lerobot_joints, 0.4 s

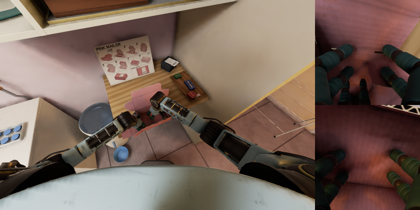R joints 35 4 -59 69 29 -79 -76, 462 15 880, 10 8 -99, -60 80 0, 60, tips 18 -38 131, 19 38 131, -19 38 131, -19 -38 131. L joints 6 33 -46 111 13 -73 -89, 400 128 893, 37 -8 -93, 73 64 23, 39, tips 18 28 131, 19 -27 131, -19 -28 131, -19 29 131. Torso joints 870. Base. Head 0 58. Camera 118 1 1556, 53 0 -85, 0 -100 0
{"right_j1.pos": 34.9, "right_j2.pos": 3.5, "right_j3.pos": -59.1, "right_j4.pos": 68.8, "right_j5.pos": 29.4, "right_j6.pos": -79.2, "right_j7.pos": -75.8, "right_grip.pos": 53, "right_thumb_x.pos": 18.4, "right_thumb_y.pos": -38.0, "right_thumb_z.pos": 131.2, "right_index_x.pos": 18.6, "right_index_y.pos": 37.8, "right_index_z.pos": 131.2, "right_middle_x.pos": -18.6, "right_middle_y.pos": 37.7, "right_middle_z.pos": 130.9, "right_ring_x.pos": -18.6, "right_ring_y.pos": -37.7, "right_ring_z.pos": 131.0, "left_j1.pos": 5.9, "left_j2.pos": 33.3, "left_j3.pos": -46.4, "left_j4.pos": 111.5, "left_j5.pos": 13.2, "left_j6.pos": -72.7, "left_j7.pos": -88.9, "left_grip.pos": 35, "left_thumb_x.pos": 18.4, "left_thumb_y.pos": 27.9, "left_thumb_z.pos": 131.3, "left_index_x.pos": 18.6, "left_index_y.pos": -27.3, "left_index_z.pos": 131.1, "left_middle_x.pos": -18.6, "left_middle_y.pos": -28.4, "left_middle_z.pos": 131.1, "left_ring_x.pos": -18.6, "left_ring_y.pos": 28.6, "left_ring_z.pos": 130.9, "t1.pos": 870.3, "forward.pos": 0.0, "left.pos": 0.0, "turn_left.pos": 0.0, "pan.pos": 0.0, "tilt.pos": 58.0}

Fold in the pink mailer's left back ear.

{"right_j1.pos": 34.3, "right_j2.pos": 3.6, "right_j3.pos": -59.3, "right_j4.pos": 67.9, "right_j5.pos": 29.1, "right_j6.pos": -77.4, "right_j7.pos": -76.2, "right_grip.pos": 54, "right_thumb_x.pos": 17.9, "right_thumb_y.pos": -37.2, "right_thumb_z.pos": 131.8, "right_index_x.pos": 18.6, "right_index_y.pos": 39.7, "right_index_z.pos": 131.4, "right_middle_x.pos": -18.6, "right_middle_y.pos": 37.2, "right_middle_z.pos": 130.9, "right_ring_x.pos": -18.6, "right_ring_y.pos": -38.0, "right_ring_z.pos": 130.9, "left_j1.pos": 10.0, "left_j2.pos": 27.4, "left_j3.pos": -49.2, "left_j4.pos": 106.1, "left_j5.pos": 5.0, "left_j6.pos": -72.8, "left_j7.pos": -86.8, "left_grip.pos": 35, "left_thumb_x.pos": 18.6, "left_thumb_y.pos": 28.3, "left_thumb_z.pos": 130.9, "left_index_x.pos": 18.6, "left_index_y.pos": -28.6, "left_index_z.pos": 131.1, "left_middle_x.pos": -18.6, "left_middle_y.pos": -28.8, "left_middle_z.pos": 130.8, "left_ring_x.pos": -18.6, "left_ring_y.pos": 26.2, "left_ring_z.pos": 131.9, "t1.pos": 869.6, "forward.pos": 0.0, "left.pos": -0.1, "turn_left.pos": 0.0, "pan.pos": 0.0, "tilt.pos": 58.0}
